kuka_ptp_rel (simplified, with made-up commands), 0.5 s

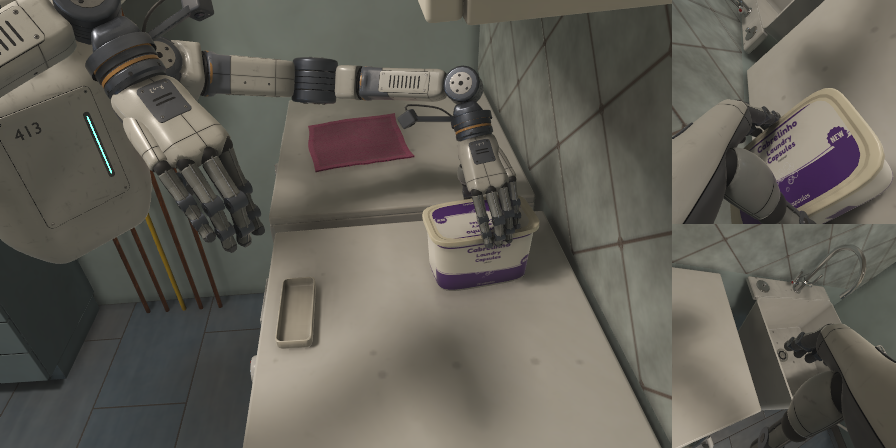R joints 115 13 -80 94 -102 98 -101, 439 35 376, 0 0 -100, 100 0 0, 96, tips 15 -12 123, 21 106 124, 4 106 125, -13 107 122, -28 104 102. L joints 44 62 -28 50 98 -71 -69, 481 469 113, 8 3 -100, -78 62 -4, 96, tips 14 15 121, 20 -112 121, 4 -109 123, -12 -109 121, -28 -103 103. Torso joints 640. Camera 876 -173 690, -61 51 -61, 70 71 -11

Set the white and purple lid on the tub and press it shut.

R: PTP_REL {A1 0.14, A2 0.67, A3 0.26, A4 0.98, A5 0.19, A6 0.19, A7 0.36}
L: PTP_REL {A1 -1.54, A2 1.61, A3 2.25, A4 3.17, A5 1.96, A6 0.48, A7 0.80}
L: GRIP(95.4)
